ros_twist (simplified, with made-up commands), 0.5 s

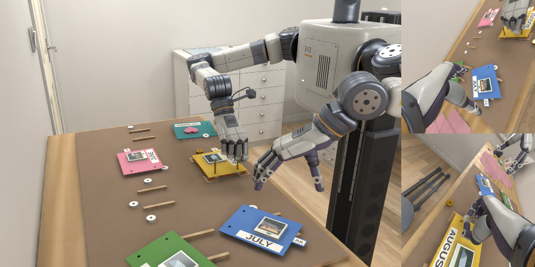R 415 53 50, 0 0 -100, -1 100 0, 8, tips 17 30 107, 18 63 108, 6 44 68, -10 42 60, -21 40 54. L 440 350 147, 0 0 -100, -83 56 0, 96, tips 15 12 123, 21 -106 124, 4 -106 125, -13 -107 122, -28 -104 102. Base. Camera 815 876 518, -31 -87 -39, -94 34 -2

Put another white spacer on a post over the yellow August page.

right_twist: {linear: {x: 0.000, y: -0.001, z: -0.056}, angular: {x: 0.00, y: 0.00, z: 0.00}}
right_gripper: {position: 0.006}
right_thumb: {thumb_x: 0.000, thumb_y: 0.000, thumb_z: 0.000}
right_index: {index_x: 0.000, index_y: 0.000, index_z: 0.000}
right_middle: {middle_x: 0.000, middle_y: 0.000, middle_z: 0.000}
right_ring: {ring_x: 0.000, ring_y: 0.000, ring_z: 0.000}
right_little: {little_x: 0.000, little_y: 0.000, little_z: 0.000}
left_twist: {linear: {x: 0.000, y: 0.000, z: 0.000}, angular: {x: 0.00, y: 0.00, z: 0.00}}
left_gripper: {position: 0.096}
left_thumb: {thumb_x: 0.000, thumb_y: 0.000, thumb_z: 0.000}
left_index: {index_x: 0.000, index_y: 0.000, index_z: 0.000}
left_middle: {middle_x: 0.000, middle_y: 0.000, middle_z: 0.000}
left_ring: {ring_x: 0.000, ring_y: 0.000, ring_z: 0.000}
left_little: {little_x: 0.000, little_y: 0.000, little_z: 0.000}
cmd_vel: {linear: {x: 0.000, y: 0.000}, angular: {z: 0.000}}
